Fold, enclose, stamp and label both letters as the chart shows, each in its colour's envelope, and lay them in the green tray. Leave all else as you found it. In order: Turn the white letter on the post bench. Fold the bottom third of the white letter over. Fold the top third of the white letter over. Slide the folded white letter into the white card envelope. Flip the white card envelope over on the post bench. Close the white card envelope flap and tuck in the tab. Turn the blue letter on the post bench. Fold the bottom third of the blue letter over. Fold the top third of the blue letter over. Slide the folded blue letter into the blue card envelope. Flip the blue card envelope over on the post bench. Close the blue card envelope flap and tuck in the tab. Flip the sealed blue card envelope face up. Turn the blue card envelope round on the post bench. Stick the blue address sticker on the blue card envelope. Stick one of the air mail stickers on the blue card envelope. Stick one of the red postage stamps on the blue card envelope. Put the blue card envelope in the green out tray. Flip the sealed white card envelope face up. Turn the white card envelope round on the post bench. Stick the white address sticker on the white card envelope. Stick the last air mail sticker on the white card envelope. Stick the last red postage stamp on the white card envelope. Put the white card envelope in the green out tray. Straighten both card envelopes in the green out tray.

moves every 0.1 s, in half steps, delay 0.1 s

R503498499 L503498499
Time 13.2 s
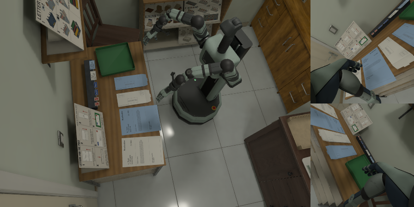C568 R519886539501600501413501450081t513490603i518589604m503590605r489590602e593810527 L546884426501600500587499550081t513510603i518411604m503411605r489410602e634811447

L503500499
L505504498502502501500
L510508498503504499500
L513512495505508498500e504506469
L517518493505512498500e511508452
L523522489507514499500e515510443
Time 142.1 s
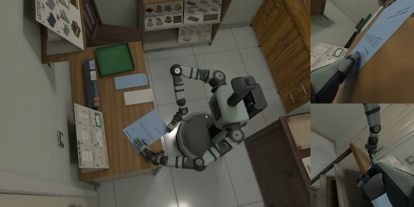C568 R562942379479594473442466426000t518537567i514543605m505537563r492534555e566868468 L514948346483597517567524430027t546413562i523378578m502368581r485377579e603884310

R491498557i501495498 L537512471m502509510
R490500557 L541514472i499504504m502509510r499502503
R486500556 L542514476i499504505m502509510r500502504
R480498556i500498499 L544514478m502510511
R474498553 L543514480i499504505m502511512r501502504
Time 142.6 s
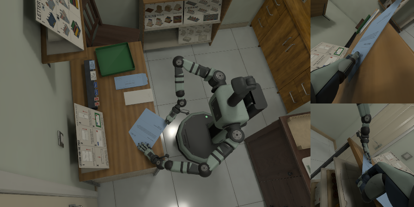C568 R559942396479594474442466426000t518537567i515537603m505537563r492534555e572868489 L524948339482597517567524430026t546413562i523379579m503368582r484378580e612882300

R470500552i500499500 L545514482i499504505m503512512
R464500549 L546516487i499504505m503512512
R461500547i500501501 L548516491i500504505m503512512r501503504
R463500543i499503501e525504538 L551516495i500504505m503512512e529504480
R468498538 L553518498i500504506m503512512
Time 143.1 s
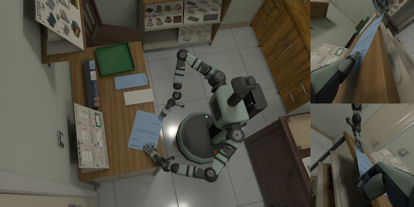C568 R549942409479594474442466426000t518537567i515537604m505537563r492534555e580868502 L534947336482597517567525430025t546413562i522380581m503370584r485379582e621882292

R474500537 L562518503i500505506m503512512r501503504
R481500536 L568518508i499505506m504512512
R485498530498500500500i499502501 L567518510i500504504m504512512r501502503
R489498523i500502501 L559520509i500503504m504512511r501501502
R494500513 L544520506
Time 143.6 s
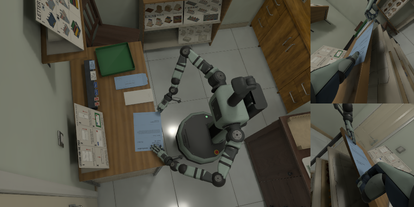C568 R544942418479594473442466426000t518537567i515539604m505537563r492534555e585868508 L547947338481597517568525431025t546413562i522380582m502371585r485379583e632881286

R501500506i499503501 L526518502i500503504m505512511r501501501
R515498506 L516508500i500506506m505513512
R530494513500498500500 L514496500i501503503m506513512
R536476528500494500500i499500500 L510486499i500506506
R532458543500490500500i500499500 L508478501i500500499
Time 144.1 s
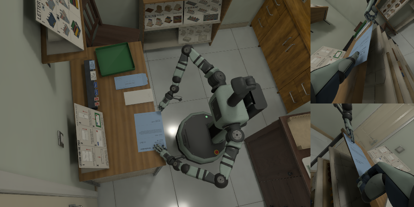C568 R548941420480594473443466426000t518537567i514541605m505537563r492534555e588868511 L550946338483597517568524431022t546413562i523383585m505374589r486381586e634880286

R521442552502486500500 L506476503i500497497m502509507r499497497
R511438550500484500500 L504478501i500495495m501505503
R504450539500486500500 L500486500m498497498
R502468527500490500500 L500494500m496490492r500498497
R500484512 Li500498498m496489491r500498497
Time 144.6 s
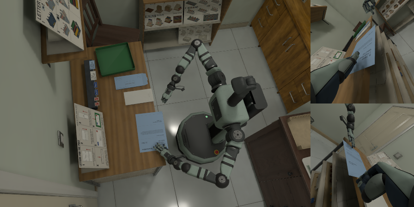C568 R552926433482594470453465419000t518537567i514540605m505537563r492534555e607868525 L551941338485598515568521430021t547413562i522379582m506379594r485379583e634877285

R501494504 Lm498492492
Lr500498497
hold
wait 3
R502500498
hold
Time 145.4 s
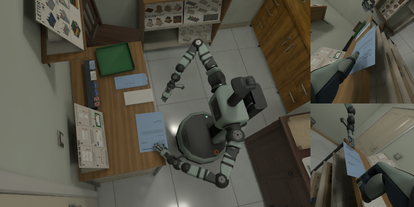C568 R552926433483594470453465419000t518537567i514540605m505537563r492534555e607868525 L551941338485598515568521430025t546413562i523379581m504371586r486380584e634877285

hold
hold
Rt501502501i499504501
Rt511511506i498526504m500501513r500499506
Rt522524507i501554497m498522537r499507528
Rt526534502i504569481m498566538r496542545
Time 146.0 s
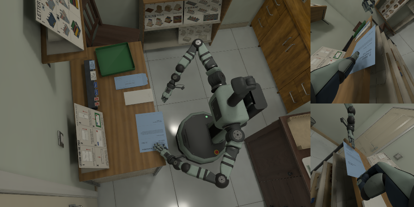C568 R552926433483594470453465419000t523542571i513554608m505536569r492533558e607868525 L551941338485598515568521430025t546413562i523379581m504371586r486380584e634877285

Rt521537492i507554476m499584515r494579528
Rt510530487i508530480m501573487r495581500
Rt503519486i506513489r497553481
Rt498509493m500513490
Rt496504497m500504497r500506494
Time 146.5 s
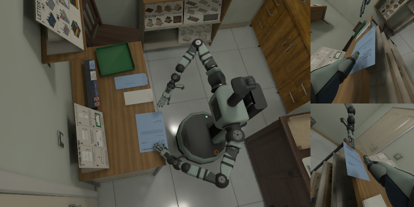C568 R552926433483594470453466419024t549586562i522618585m504627587r486620584e607868525 L551941338485598515568521430025t546413562i523379581m504371586r486380584e634877285

R508506499502498500500i501502498m500501499 L501498506
R519518495504496499500t498500501i500502497 L501500518500498500500
R536532491505494497500m500501499 L503500535
R550546487507492497500i500502498m500501499 L503502551502496500500e485512508
R557552484508490497500 L502502557502494502500e480514509
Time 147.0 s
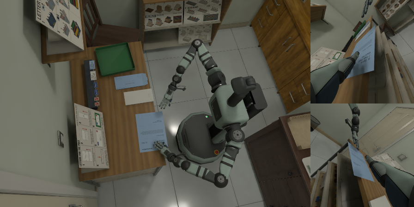C568 R558933431486595473456469416025t546587563i522619583m504629585r486621582e606869524 L551941345485598515569521431025t546413562i522379581m504371586r486380584e632878286

R559554484509488495500i500502497 L502502557e478512511
R551546485507490495500 L501500547500496502500
R536534491505494497500i500501498 L501500533
R523520495504496499500i500501499 L503500521
R510506498502498500500i501502498 L503500508502500500500
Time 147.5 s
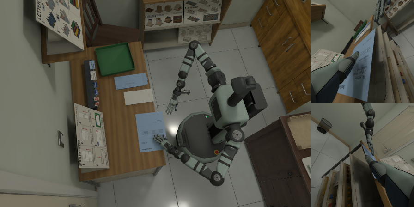C568 R569943428491597478461476411025t546587563i522619583m504629586r486621582e601869522 L551942355484598515571522433025t546413562i522379581m504371586r486379584e628880288

hold
Ri500502498
Ri500501498
R498508500 L502504498
R496526499 L502514498
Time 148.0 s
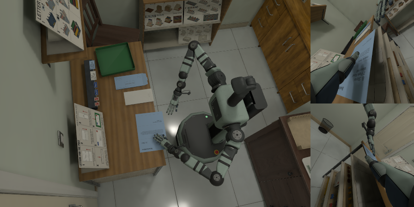C568 R570944428491597478462476411025t546587563i522621582m504629586r486621582e600869521 L551942356484597516571523433025t546413562i522379581m504371586r486379583e627880289

R488542498i500501499 L502522500r500499498
R478554497e463522474 L502524500
R466546495e462520470 L502524500r500498497
R453522493i500502498 L502520500r500499499
R449502490 L504518499m499501501r499499499
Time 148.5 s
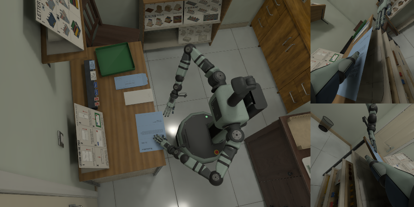C568 R564955427491597478462476411025t546587563i522621581m504629586r486621582e593872516 L551947356483597516571524434026t546413562i522379581m504370584r486378582e627882289

R457496492 L504516499i500501501m499502503r500503503
R472496496 L504512499497500495500i500501501m499502503r499502502
Li500502502m499503504r499502502
R498498500 Lm499505505r499502501
Li500502502m499505506
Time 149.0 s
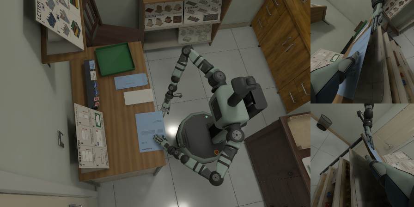C568 R556955426491597478462476411026t546587563i522621581m504629586r486621582e588871511 L551948356481597517570526434027t546413562i522378580m504369583r485377580e628883289

Li501501501
Li501502502
R502492500 Li501502500m500506507r500502502
R502480500 Li501503501
R502468500 Li501502500
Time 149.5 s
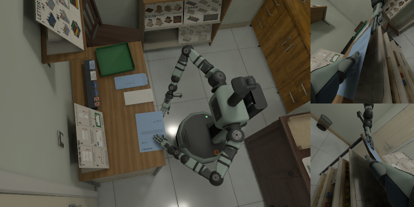C568 R556953426491597478462476411026t546587563i522621581m504629586r486621582e588870512 L551948356481597517570526434026t546413562i523379580m504369583r485378580e628883289

R502460498 Li500503501r500502503
R499458496
R487464490 Li500503502m500507508
R476470484 Li500502503r500503503
R467472479 Lm500508508r500503504
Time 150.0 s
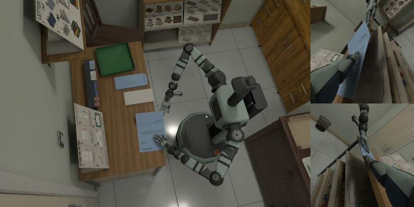C568 R553943424491597478462476411026t546587563i522621581m504629586r486621582e589865512 L551948356481597517570526434026t546413562i523380579m504369583r485378581e628883289

R463472474
R470472469 Lm500508509
R475474464 Li499502503m500508509
R481480463 Li499502504
R488484460 Lm500509509
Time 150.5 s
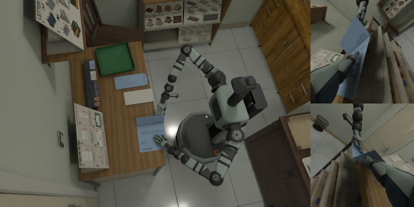C568 R545937415491597478462476411026t546587563i522621581m504629586r486621582e583860504 L551947356481597517570526434025t546413562i523380581m504370584r485378582e628883289

R492488460 Li499503504
R492494458 Lm499510509r500503503
R492504456e475506464 Li499502503m499509509
R491512462 Li500502503m500509509
R492518471 Lm500510510
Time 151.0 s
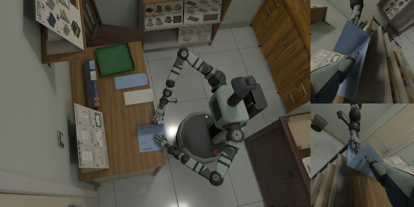C568 R542937404491597478462476411026t546587563i522621581m504629586r486621582e576859494 L551947356481597517570526434025t546413562i522380582m503371585r485379582e628883289

R491522480 Li500502502m500510510
R492530489 Li500502503
R493530495 L506512499r501502502
R494524501 L506504499i500501502m500510510
R495518505 L505494497i499503503
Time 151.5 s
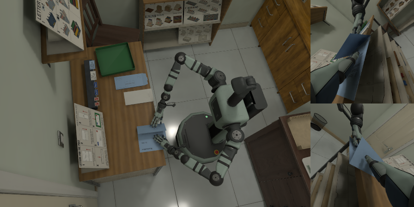C568 R540943401491597478462476411026t546587563i522621581m504629586r486621582e573863490 L551947356481597517570526434025t546413562i522380582m504371585r485379583e628883289

R497510506 L504484499i499504504r500502502
R501506504 L504480499i500500499r500499500
L504486501i500497496m500506506r499498498
L503490492i501495494m500506505
L506492475m500503503
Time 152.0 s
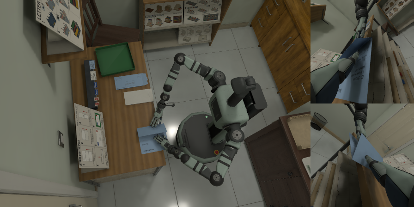C568 R539945402491597478462476411026t546587563i522621581m504629585r486621582e573865490 L551944356483597516571523433019t546413562i522384586m504379594r485379583e628881289

R502500500 L511494455i501496495m499500500r500501500
R502500500 L515494440m500498498r500498497
R502502500 L513494441m500494494
L508496459m500493494
R500504502 L513496478i500501500m500492492
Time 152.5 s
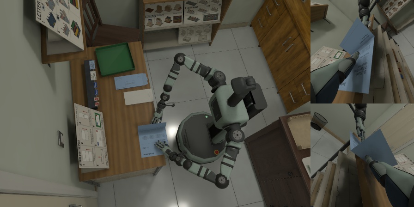C568 R539946402491597478462476411026t546587563i522621581m504629585r486621582e573865490 L554942342483597516571523433021t547413562i522382584m503376591r485381586e636878285

R500508502 L525492494i500498497r500497496
R502510502 L544486501i500501500m500499498
R502512500 L563482501i500496495m500501500
R502514498 L579486502
R502516498 L586498507502500500500m500497496
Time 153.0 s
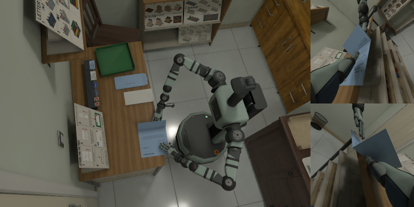C568 R539949401491597478462476411026t546587563i522621581m504629585r486621582e572867489 L567939341483597515571523433021t546413562i522383585m503376591r486381585e648877281

R502514498m500500499 L584506508
R502510500i500499500m500498502 L577512509
Rm500498502r500499501 L564510507i500501500
L546508505502500500500i500498497
Rm500498503 L526504504
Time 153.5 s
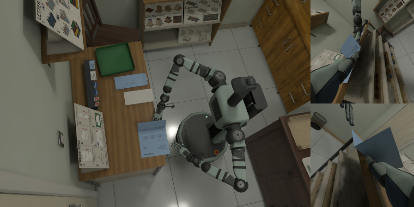C568 R539950401490597476462474411026t546587563i522621581m503631583r485622581e572868489 L585941342483597516571524434022t546413562i522383586m503374590r486381585e663877280

Ri501499501r500499502 L510502501
Ri501500500m501497504 Lr500501500
Ri501499501 Lr500498497
Ri501500499r500498502 L502498502
Ri500499500r500497504
Ri500500499m500496504
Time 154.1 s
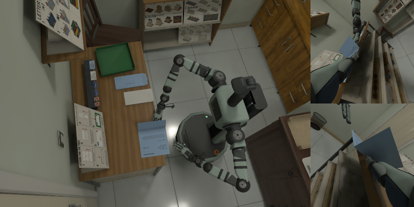C568 R539950401490597476462474411026t546587563i523621581m504630584r485622582e572868489 L587942343483597517571524434022t546413562i522382585m503374589r486381586e666877280

Ri500499500r499498501 L501506496
Ri501500498m500496505 L500516486i500501500
Ri501501497m500496505r499498502 L502530476i501498497
Ri501502496r500499501 L503542466
Ri501501496m500496504r500499501 L497544463
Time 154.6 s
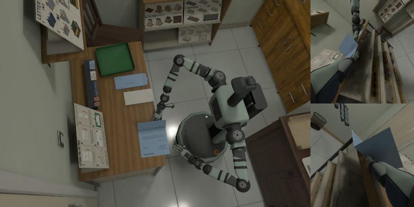C568 R539950401490597476462474411026t546587563i523621581m504630585r485622582e572868489 L587948338483597517571524434022t546413562i522383585m503374589r486381585e667878280

Ri501502495 L483538467
Ri500503494 L465524475
Ri499500501m501494506r500498502 L454506485
Ri499497505 L455496491498500502500
Ri499497505 L464494495m500501500e473506502
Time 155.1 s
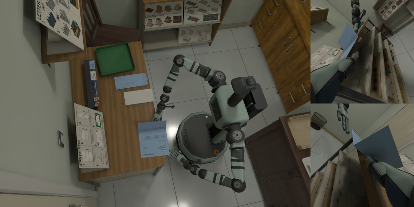C568 R539950401490597476462474411027t546587563i523623577m504630584r485622581e572868489 L578953332483597517571524434022t546413562i522382585m503374589r486381585e660879280

Rr500498503 L478490499m500497496e484506502
Rm500494507 L494480501e498498500
Ri500499501r501498503 L500466502500500500500e506492499
Rr501499502 L499458504
Rm501493507 L493456505
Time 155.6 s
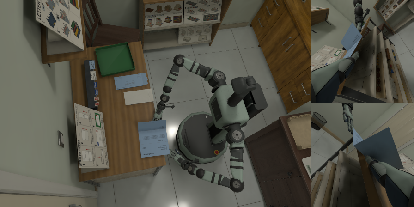C568 R539950401489597476462474411026t546587563i522621581m504630585r485622582e572868489 L574947331482597517571524434022t546413562i522382585m503374589r486381585e658879280

Ri500499501m501493507r500499501 L483464506m500501500
Rr500496504 L471470506i500501500
Ri500499502m501493507r500495505 L460472508i500498497
Rm501493507r500499500 L457472516m500495494r500501500
Ri501500500m500493507r500500499 L461472520r499498497
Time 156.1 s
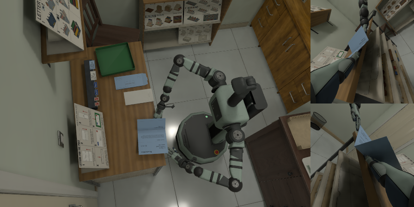C568 R539950401489596476462473411025t546587563i522620582m504628586r485620584e572868489 L566938334482597516571524434021t546413562i522383585m503376592r486381585e652877281

Ri500500499m500494507r500501498 L466474525
L469478530
Rr500500498 L473484534
Rr500500498 L476488537m500501500r500497496
Rm500495506r500500497 L483492530m500498497
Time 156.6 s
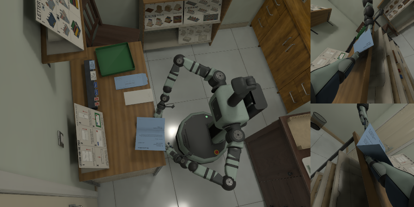C568 R539950401489596476462473411025t546587563i522620581m504629586r486621583e572868489 L558934342483597516571524434022t546413562i522382585m503374589r485381585e642875283

Rm500494506 Lm500501500
Rm500493507 Lm500496495
Ri500499501m500491509r499499499
Rm500493507r500500501
Rr500501501 L497502510
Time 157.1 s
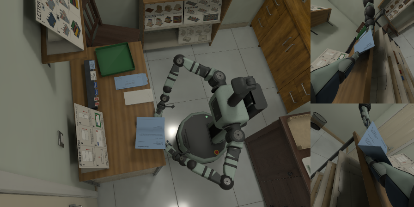C568 R539950401489596476462474411025t546587563i522620581m504629585r485620581e572868489 L557933343482597516571524434022t546413562i522382585m503375590r485381585e640875283

Ri500499502 L486506524e474512508
Rr500499502 L481512534
Rr500500501 L481514532i500501500
Ri500500501m500492508 L482516524i500498497
L487522518
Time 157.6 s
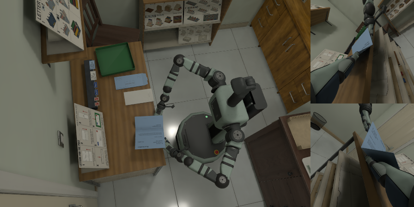C568 R539950401490596476462474411026t546587563i522621581m504629585r485622581e572868489 L553937350483597516571524434021t546413562i522383586m503374589r485381585e633877286

R504506503 L490522515r500501500
R504500503i501500500 L492518511r500498497
R503492505 L497512508
R503482505 L497508504
R504480503i500500499m501493507 L500504502
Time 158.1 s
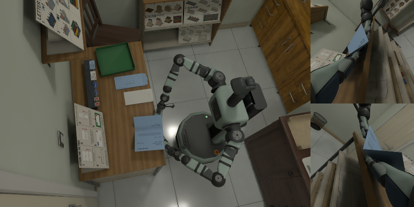C568 R539948401490597477462475411023t546587563i523621581m503625589r485622582e573866489 L550941352483597516571524434022t546413562i522382585m503374589r486381586e629879287

R502486500m501497503 L502502502
R501490510i499500500m500501499
R498494526m500506494
R495494546m499507494 L502500502
R491492561m500505495 Lm500501500
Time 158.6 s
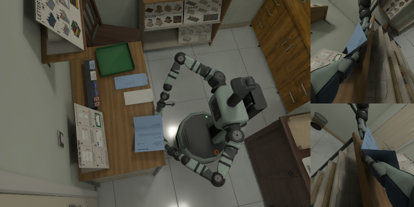C568 R539946406491597478462476411024t546587563i522621581m504627588r485622582e575864493 L550942353482597516571524434022t546413562i522382585m503374589r486381585e629879288

R491494557 L502502502m500497496
R494496542 L502504500i500501500
R501492522 L502508500i500498497
R509480507498504502500 L502512500
R518464499495506503500 L502514502
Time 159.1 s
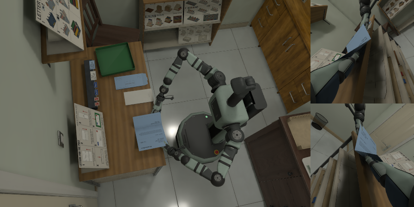C568 R538943416490597477461475411025t546587563i522621581m504629586r485622582e580863501 L550944353483597516571524434022t546413562i522383586m503374589r485381585e629880288

R527450496492510503500e522492530 L502518502m500501500
R529442496491512505500 L502520502e493512505
R531442496491510505500 L501522504m500497496e497518504
R525452496493508503500 L504522503
R517466496496506501500 L504520503i501498497m501498497r500498497
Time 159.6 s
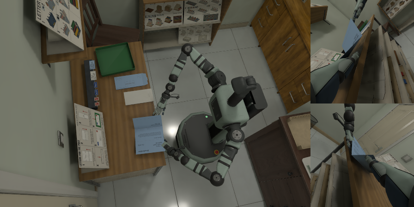C568 R544930415484595472455468417025t546587563i522621581m504629586r485622582e586861507 L550947354481597517571526434024t546413562i522381584m503372587r485380584e628882288

R510482498498504502500 Li501498497r500498497
Li501502501m501500499
R500498500498500500500 Li501499498
R500498502 L504512501i501499498m501503502r500499498
Li501499497m501501499r500499497
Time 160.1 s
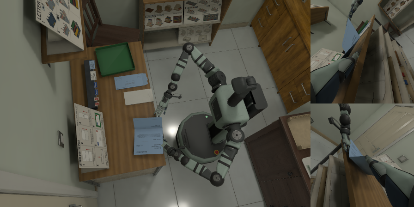C568 R546926414483594470453466419025t546587563i522621581m504629586r485622582e588860509 L550948354480596518570527434025t546413562i522380582m503370585r485378582e629884288

Li501499497m501503502r500499497
Li501500497m501501499r499499497
Lm501503501
Li501502499m501502500r500502499
Li501501498m501503501r500501498
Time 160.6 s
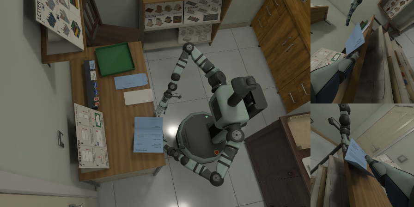C568 R546926414483594470453466419025t546587563i522621581m504629586r485622582e588860509 L550948354480596518571527434026t546413562i523379578m504369581r485377579e628884288

Li501501500
Li500501501m501503503r500501501
Li500501503m501503504
Lm501503506r500502503
L506498501i500502504m501504506r500502503
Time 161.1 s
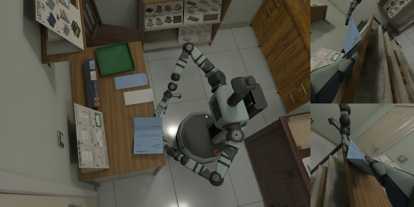C568 R546926414483594470453466419025t546587563i522621581m504629586r485622582e588859509 L550948354481597517571526434027t546413562i523378577m504368580r485377578e628884289

L508488501m501505507r500502504
L514484500i500502503r500502504
L522484499i499503504m500504505r500502503
L529488498i499501503m500500501r500501503
L535494497i499500501m500499500r500500501
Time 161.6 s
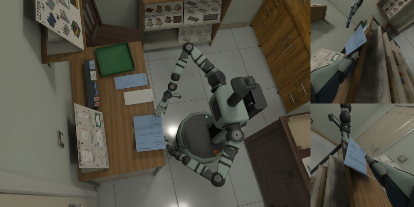C568 R546926414483594470453466419025t546587563i522621581m504629586r485622582e588859510 L554945354482597517571524434023t546413562i522381582m504373587r485379582e631881287

L537498497i500499499r500499500
L539498498m499499500r500499499
L536498499i500499499
L537500497
L539500498m500499499
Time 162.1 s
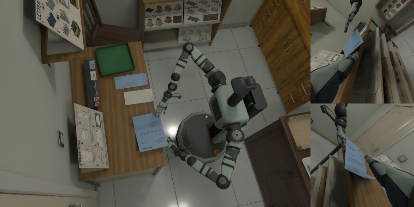C568 R546926414483594470453466419025t546587563i522621581m504629586r485622582e588859510 L563945353482597516571524434025t546413562i522380581m503371586r485378582e637881284

L539500498m500499498
L537500497
L537500497
L536500499m500499498
L533500499m500499498
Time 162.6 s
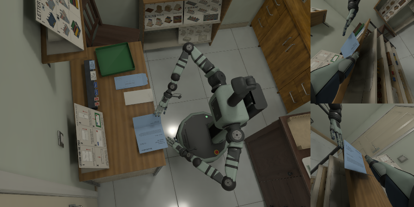C568 R546926414483594470453466419025t546587563i522621581m504629586r485622582e588859509 L573945352482597516571524434024t546413562i522380581m503372587r485378582e646880282

L522498499
hold
hold
hold
hold
